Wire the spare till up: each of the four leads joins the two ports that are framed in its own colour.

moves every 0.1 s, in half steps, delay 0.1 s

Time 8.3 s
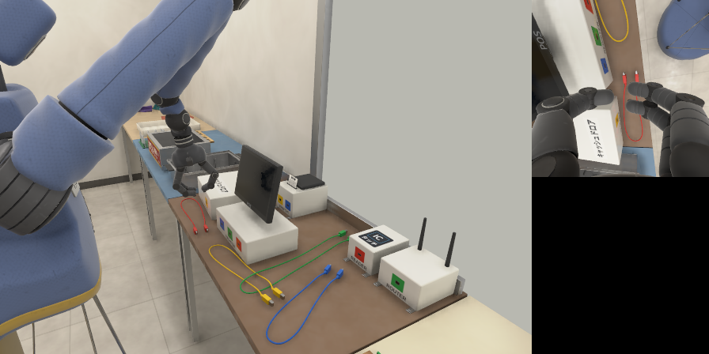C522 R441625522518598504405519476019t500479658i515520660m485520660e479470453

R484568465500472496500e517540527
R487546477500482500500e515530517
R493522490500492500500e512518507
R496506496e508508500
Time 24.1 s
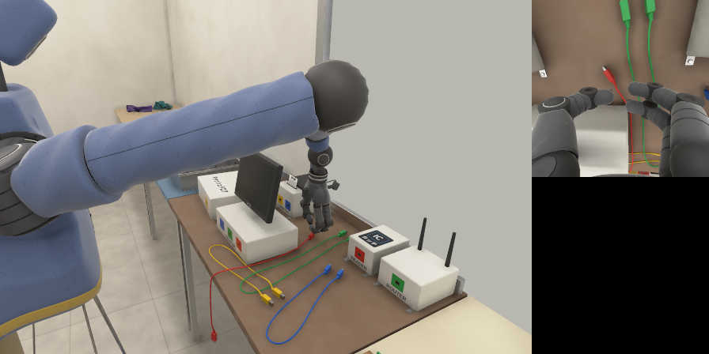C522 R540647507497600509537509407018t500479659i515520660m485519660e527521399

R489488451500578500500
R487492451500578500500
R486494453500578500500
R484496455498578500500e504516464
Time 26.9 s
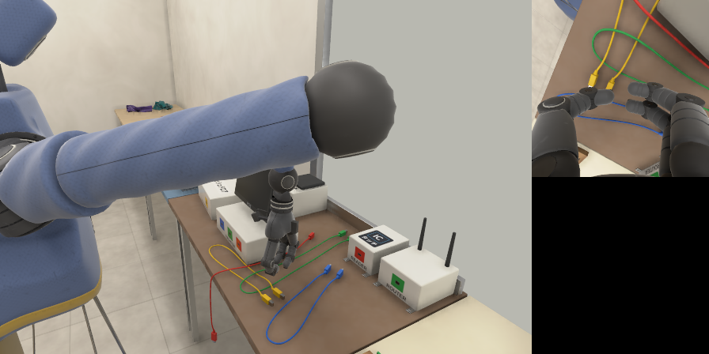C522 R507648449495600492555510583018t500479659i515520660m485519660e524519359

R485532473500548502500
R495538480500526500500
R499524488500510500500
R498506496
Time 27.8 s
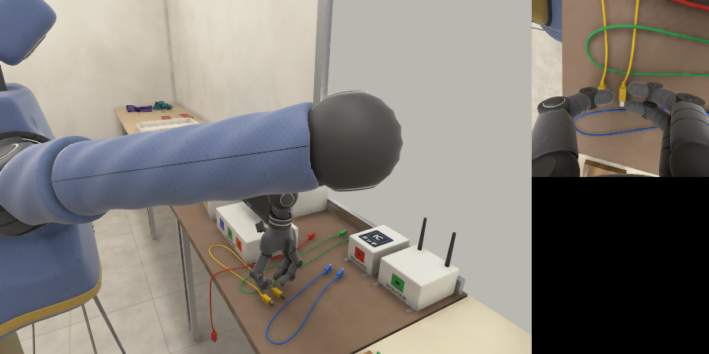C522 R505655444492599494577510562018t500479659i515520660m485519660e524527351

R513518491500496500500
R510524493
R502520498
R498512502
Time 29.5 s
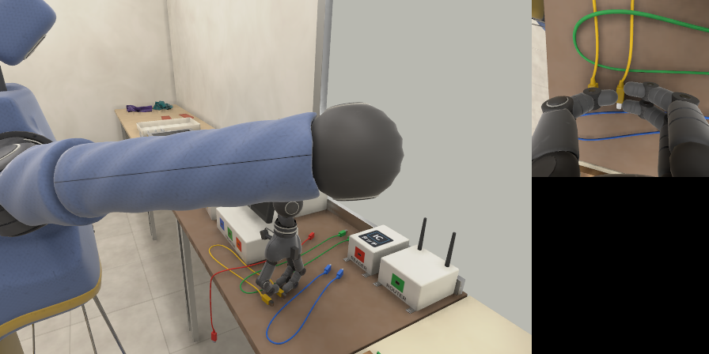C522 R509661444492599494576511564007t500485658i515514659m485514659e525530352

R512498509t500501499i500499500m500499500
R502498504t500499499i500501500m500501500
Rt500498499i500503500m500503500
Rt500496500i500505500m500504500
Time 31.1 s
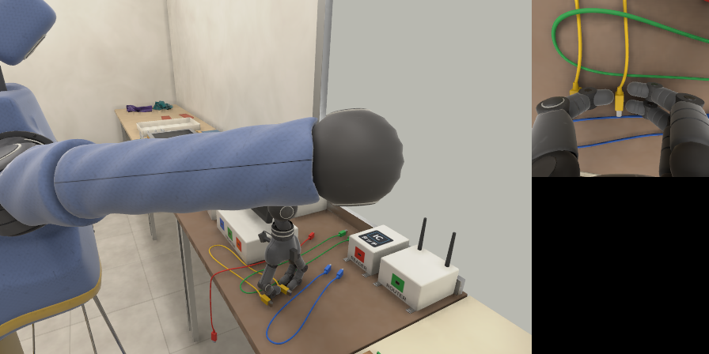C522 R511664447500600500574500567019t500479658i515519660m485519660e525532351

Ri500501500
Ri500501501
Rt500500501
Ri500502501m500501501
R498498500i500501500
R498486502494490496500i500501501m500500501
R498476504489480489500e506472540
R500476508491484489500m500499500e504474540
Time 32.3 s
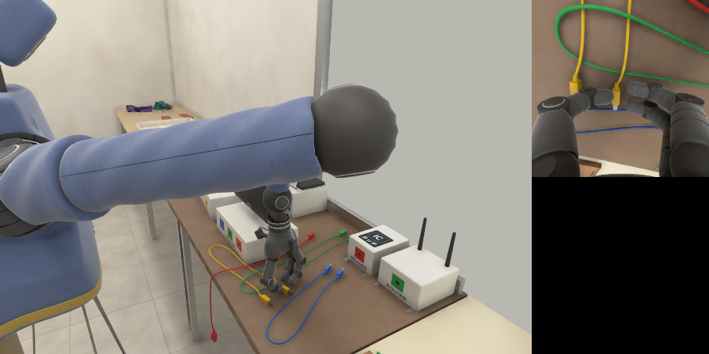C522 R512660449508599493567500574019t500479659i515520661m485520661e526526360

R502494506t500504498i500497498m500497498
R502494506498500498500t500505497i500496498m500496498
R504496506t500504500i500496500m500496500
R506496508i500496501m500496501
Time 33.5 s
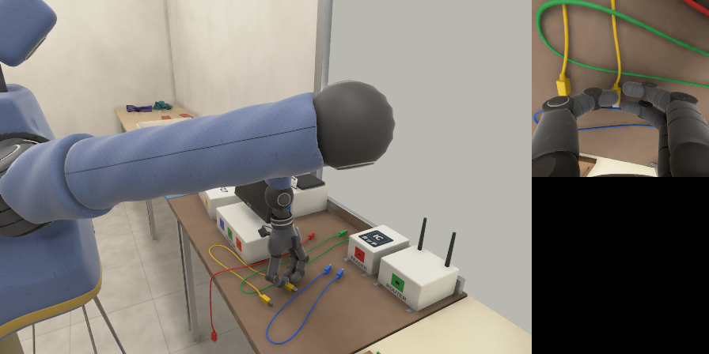C522 R516660452510599491567500574002t500487656i515511658m485511659e527526366

hold
Rt500497503
hold
Rt500498502
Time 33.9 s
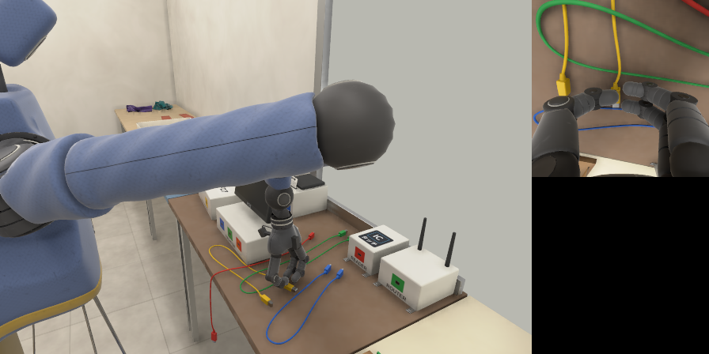C522 R515660452510599491567500574005t500486658i515513660m485513660e527526366

R496498500500496500500t500497502
R496498498504480504500
R494498494507472510500t500504501i500495500m500495500
R493498490513482517500t500505500
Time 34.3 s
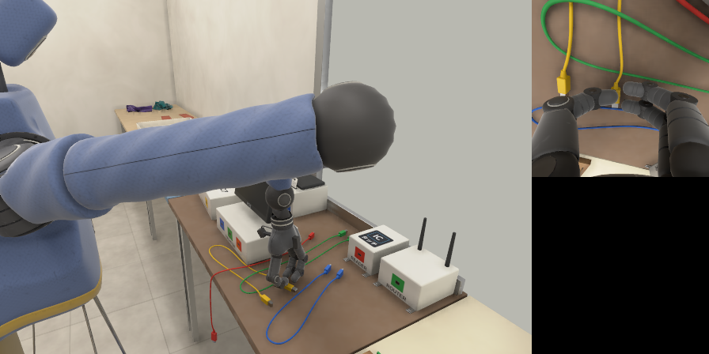C522 R515660451508599494560500580006t500485659i515513660m485513660e526526364

R493500490515496519500t500505500i500495500m500495500
R494498492513502517500t500500499i500499500m500499500e488520433
R494498496509500511500t500499500
R494498498506496500500t500498500i500502500m500502500
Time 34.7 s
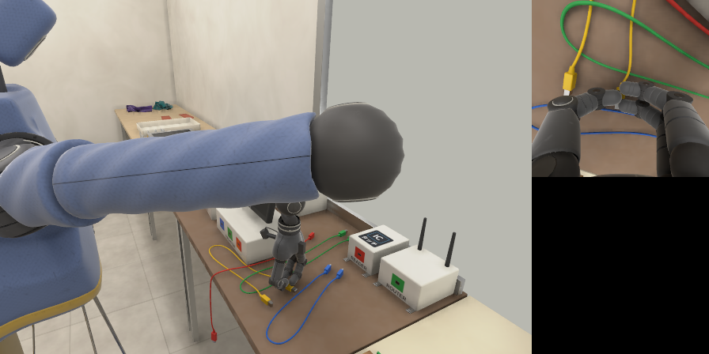C522 R514660450497600503557499582000t500490658i515508660m485508660e524530350

R494500498505492490500t500496500i500505500m500505500
R492502496511492477500t500495500i500506500m500507501
R492504498518492471500t500495501m500506501
R496502500513494481500t500495502m500505501
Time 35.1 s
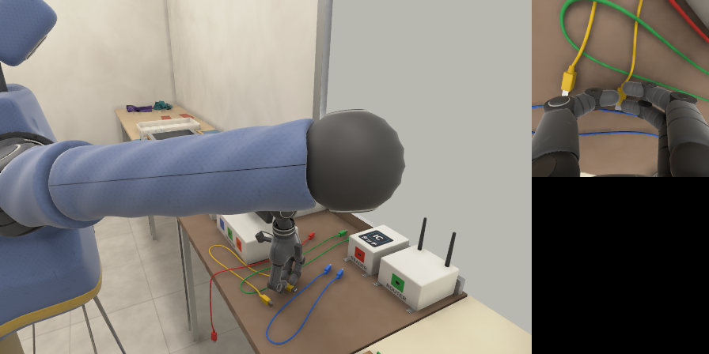C522 R513661449507599510552488585004t500487657i515513660m485512659e523531345

R500502504504496494500t500495502
R503504510500496500500
R503504510496494502500t500494503i500502500
R502508506490492507500t500494504e508490532
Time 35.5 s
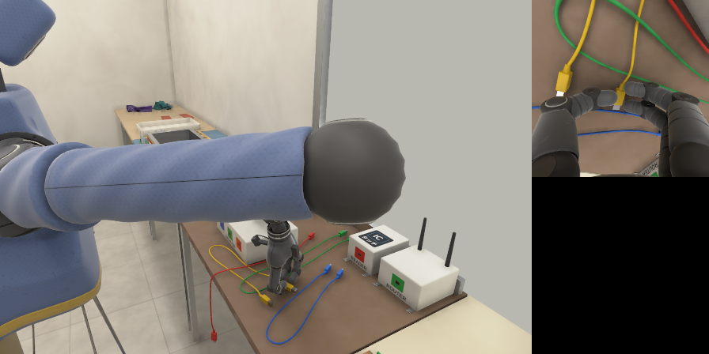C522 R514661450512598514548483586009t500484656i515515660m485516660e522533342

R502510504483492513500t500492505i500503500m500502500e513488553
R502514504481494515500t500491506
R504516504483494513500
Rt500492507
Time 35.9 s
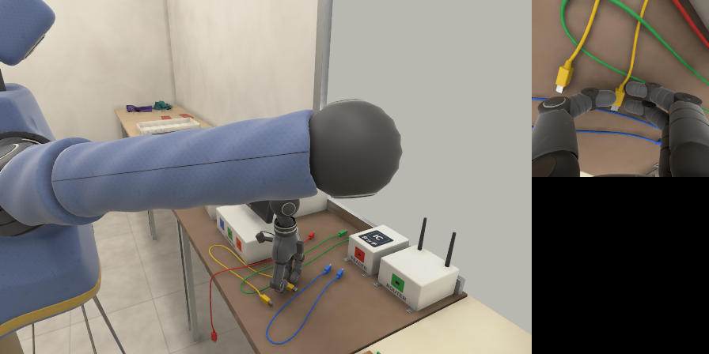C522 R514662451502600502544497590013t500482655i515517660m485518660e524530351

Rt500499506i500495500m500495500
Rt500501504
Rt500501504i500496500
Rt500500504
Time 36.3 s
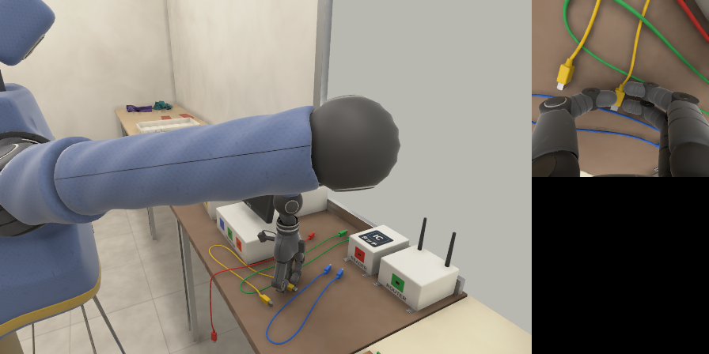C522 R515662451501600500543500590007t500485654i515514660m485514660e525529355

R498512502t500499505
hold
Rt500499505
Rt500495505i500499499
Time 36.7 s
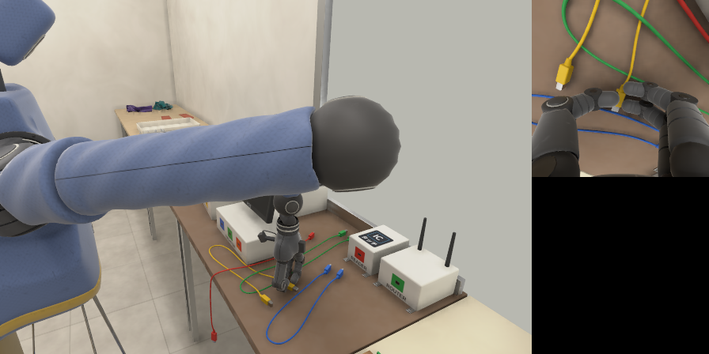C522 R515662451501600500543500590004t500487653i515514660m485513660e525529355

Rt500498504i500496498m500496498
Rt500501502i500493497m500493497
Rt500502501i500492496m500492496
Rt500502502
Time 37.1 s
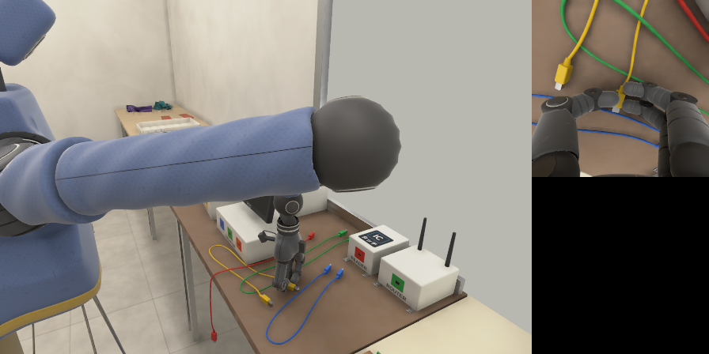C522 R515662451501600500543500590003t500487652i515512660m485513660e525529355

Rt500502502m500492496
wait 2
R500500502498502498500i500494497m500493497
R504490506496504494500t500493507i500501501m500501501
R502488504496512494500t500495505i500506502m500505502
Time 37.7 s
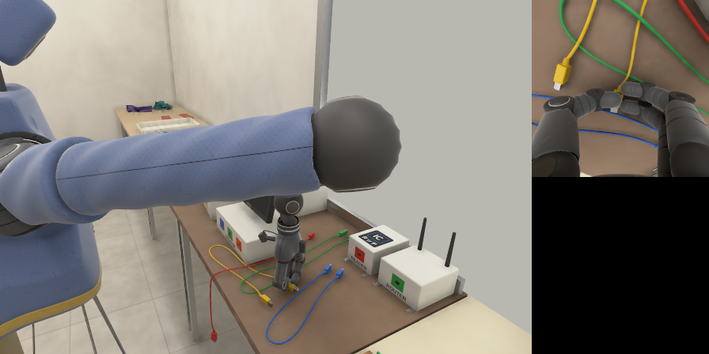C522 R515662451501600500543500590000t500490652i515508658m485509658e525529355

R498490500498520496500t500499505i500499502m500499502
R496494494502524504500t500503503i500496501
R496496494507522510500t500504502m500495500
R496498494509514513500t500501501i500501500m500499500
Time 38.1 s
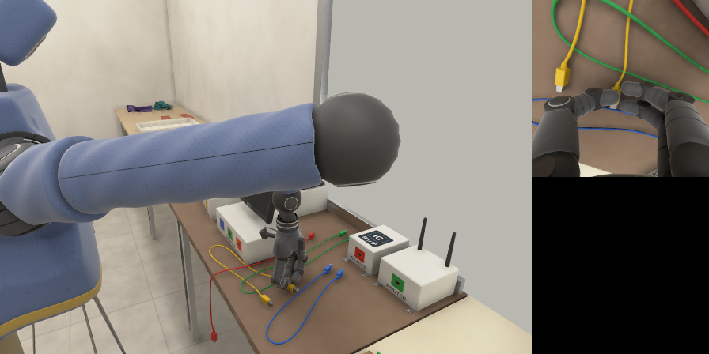C522 R516660451502600498554500584000t500488658i515509660m485509660e525529356

R496498496509504511500t500499500i500501500e490510459
R494498498506492502500t500498500i500502500m500501500
R492498498505486490500t500497500i500503500m500503500
R490502495511482479500t500495501i500506500m500506500
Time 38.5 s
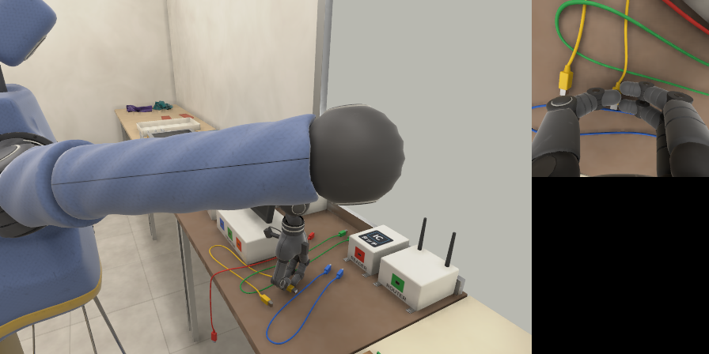C522 R515660450496600504557499582000t500489658i515508660m485508660e524530349

R492504494518484471500t500495501m500506500
R494502494513490479500t500494502
Rt500494503
Rt500495503i500501500
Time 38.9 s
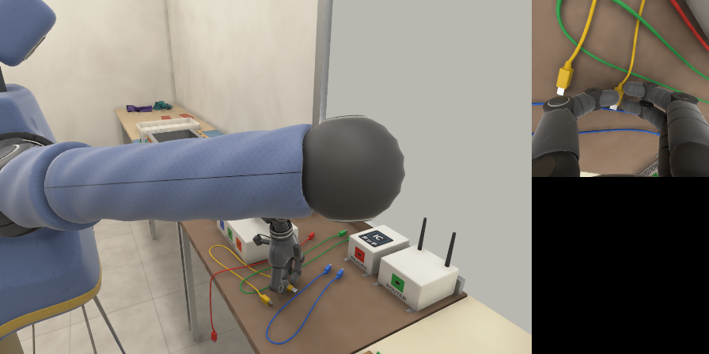C522 R514660449511599513547483587006t500486657i515514660m485514660e522532341

Rt500495503
hold
Rt500496504
Rt500496504
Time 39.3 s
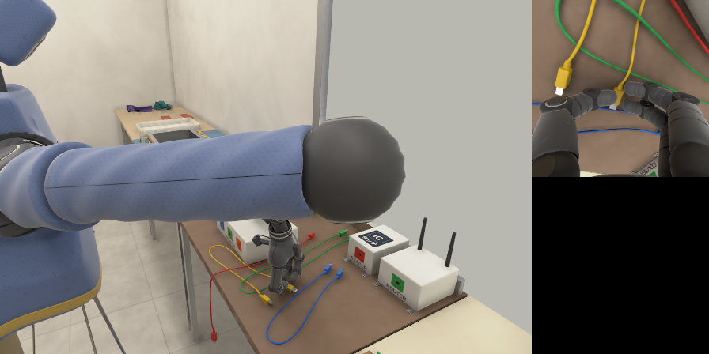C522 R515660450511598513546483587009t500484657i515515660m485515660e522532341

hold
R498502500498502500500t500499503i500499500m500498500
R498502500492514504500t500500501i500498499m500498499
R500498502484524507500t500502500i500497499m500497499
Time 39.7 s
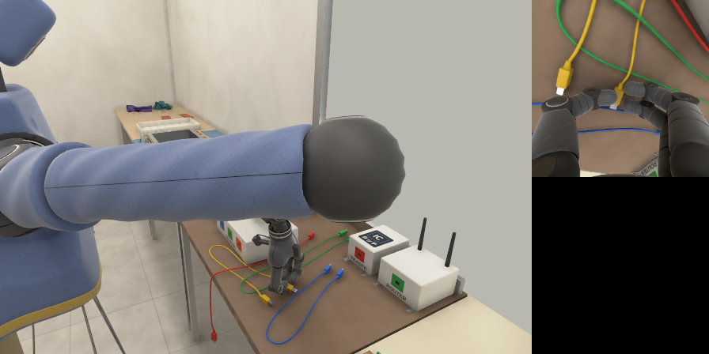C522 R515660449511599512548484586007t500485657i515514660m485514660e522532342

R500498504479528511500t500503499i500496498m500496498
R498498502481528513500e513484559
R498496498493518520500t500503499i500497499m500497499
R502494496505506526500
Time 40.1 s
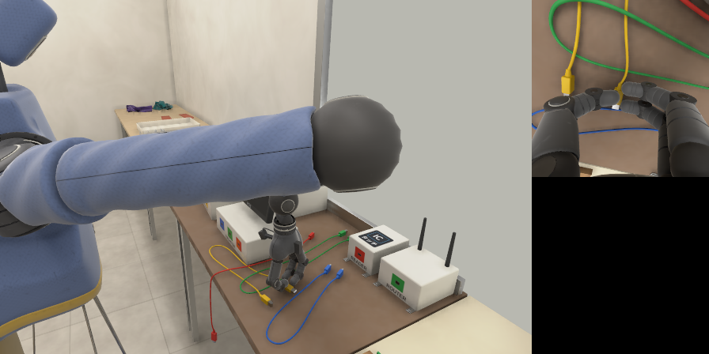C522 R515661449503600498564499576001t500488656i515511658m485511659e525529354

R502494496512502531500t500502500i500498500m500498500
R502494498513500527500
R500496500509498519500t500500501i500500501m500499500
R496498500t500496501i500504501m500504501
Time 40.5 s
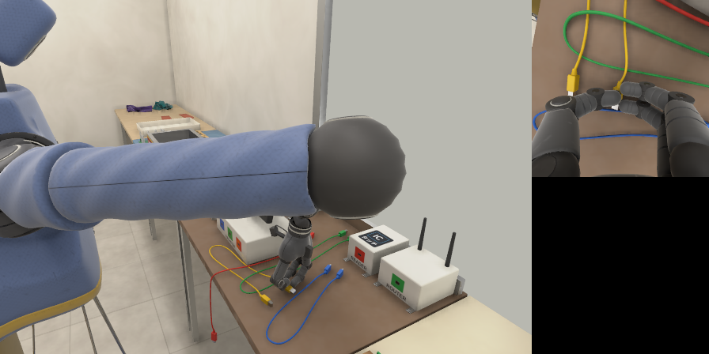C522 R515660449484598506565506576000t500490656i515509658m485509659e523533345

R494498500502494500500t500494502i500506502m500506502
R494498498502492494500
R494498496505492482500
R492500496509494472500e490500471
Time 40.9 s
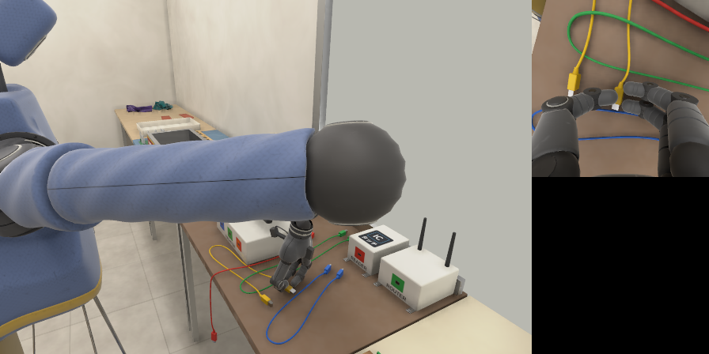C522 R514660448484599507561504579007t500484658i515514660m485514660e523534343

R492500498512498467500m500501500e488502463
R492502500514502465500e488512459
R494504502518502467500e486520457
R496504500518502471500t500498502
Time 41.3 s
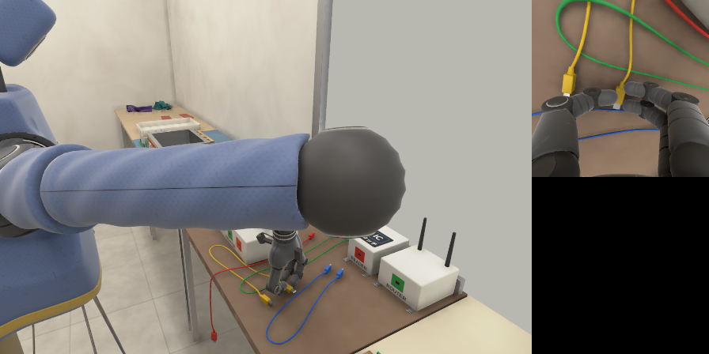C522 R514660448508598516559482579008t500485657i515515660m485515660e520534337

R496504500511502481500
Rt500497503
Rt500496504
hold
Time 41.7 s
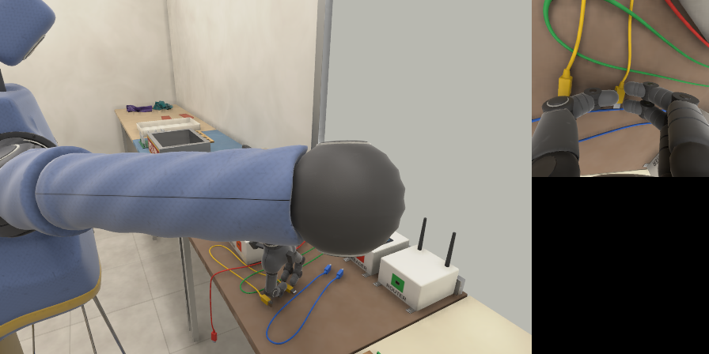C522 R514661448519596522557470577007t500486656i515515660m485515660e519536332

hold
R498500502486506507500t500498502i500499499m500499499
R500498504471514514500t500500501i500497499m500497499
R502498508469516518500t500502499i500496498m500496498
R500498504473514523500t500503499
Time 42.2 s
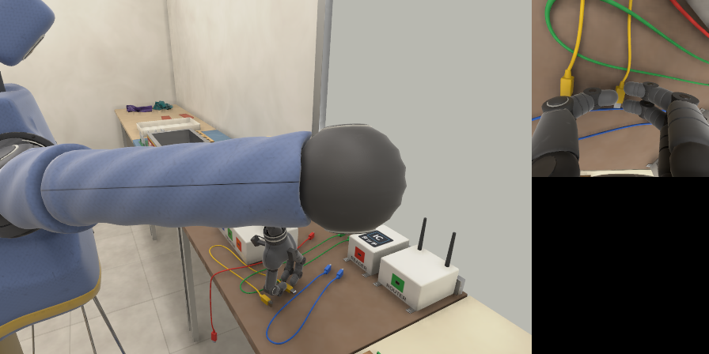C522 R514660448515598513561480576006t500485657i515514660m485514660e522532342

R500496498486508529500t500503499i500497499m500497499
R500494496500504534500t500498502i500502501m500502501
R500494494508502532500i500503502
R500494496511500527500t500495502i500505502m500505502e488516453
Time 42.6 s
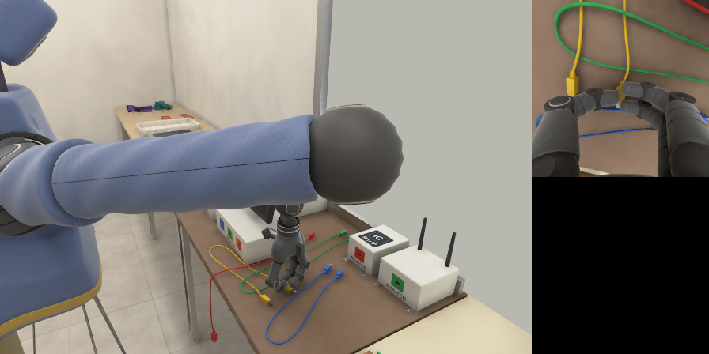C522 R514660448496600502568502573001t500488657i515511659m485511659e524531347

R498496498507494514500i500504501
R494498498504490500500m500504501
R492500500505490484500m500504501
R492502498507494472500
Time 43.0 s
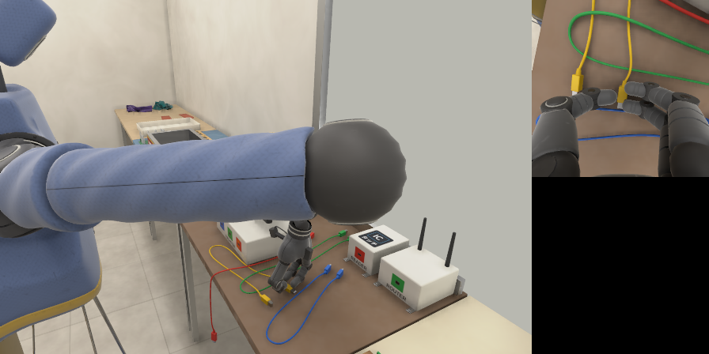C522 R514660447485599507565505576010t500483658i515516660m485514659e522533342

R492502498510498466500m500503502
R492502498514500465500
R494502500514500471500
R494502500513498477500e490514469
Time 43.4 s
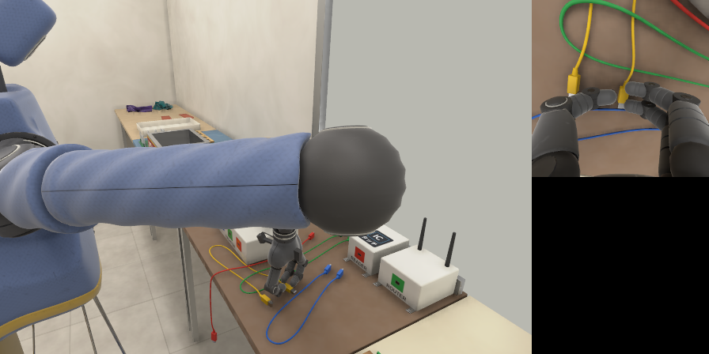C522 R513661447507599514562485577011t500483659i515516660m485517660e520534337

R496500500507498486500
R498498500502500494500m500500501
Rm500499500
Rm500498499
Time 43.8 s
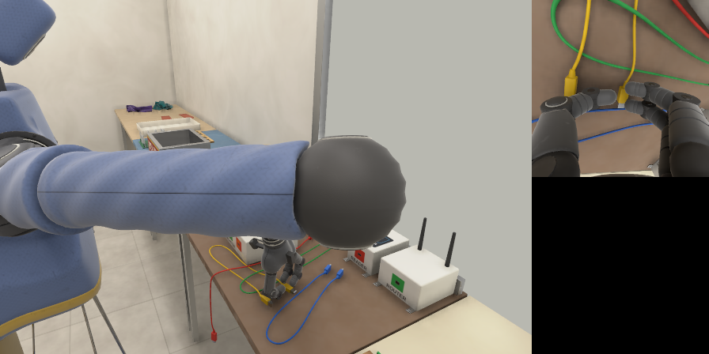C522 R513661447517597519559474577012t500483659i515516660m485518661e519535334

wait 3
R496498502
hold
R496496504
R498496506498500498500
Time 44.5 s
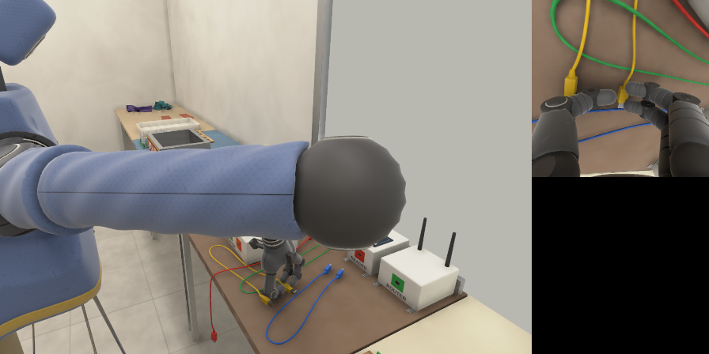C522 R513661447517597519559474576011t500483659i515516660m485516660e519535334

R499496510498496498500
R499496514498492500500t500498500i500502500m500502500
R499498510494492504500
R500502508487492509500t500499500
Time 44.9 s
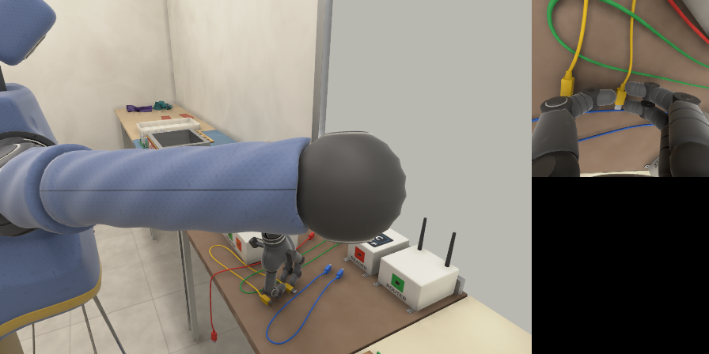C522 R513661449517597519557475578012t500482659i515516660m485516660e520535336

R502506506481492513500
R502508506479494517500
R500508504481498519500
R500506504483500515500
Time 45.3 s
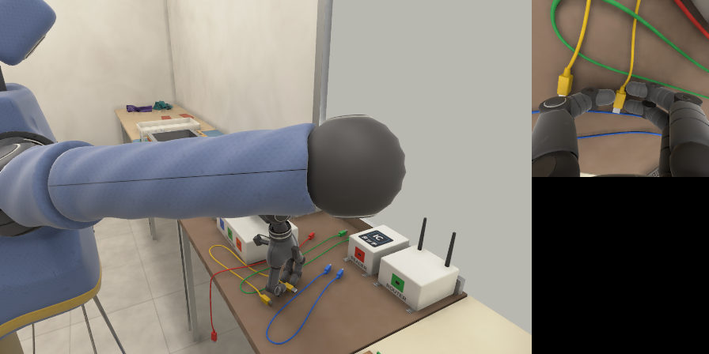C522 R514662450508599508554489584014t500481659i515518660m485518660e524532346

R500502502489500509500
hold
hold
Rt500501500i500499500m500499500
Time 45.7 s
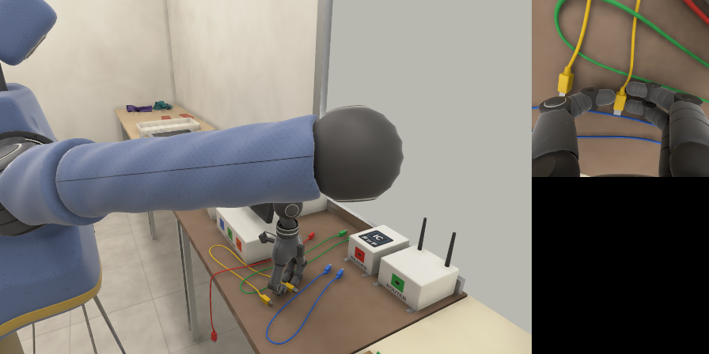C522 R514664450500600500554500584014t500481659i515518660m485518660e525532353

hold
Rt500504498i500497499m500497499
Rt500507496i500494497m500494497
Rt500509496i500493497m500493497
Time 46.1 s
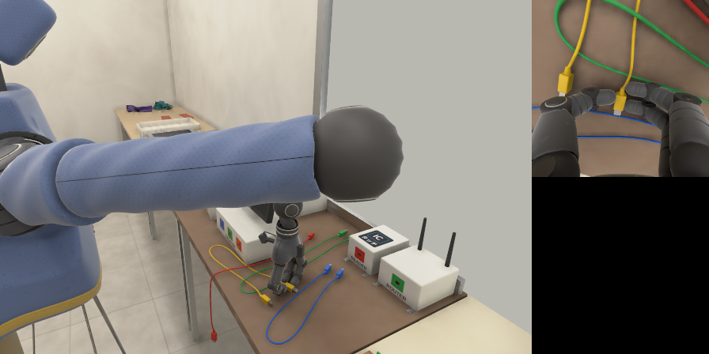C522 R514664450500600500554500584012t500483658i515517660m485517660e525532353

hold
hold
Rt500508496i500494497m500493497
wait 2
R500472500e494484494
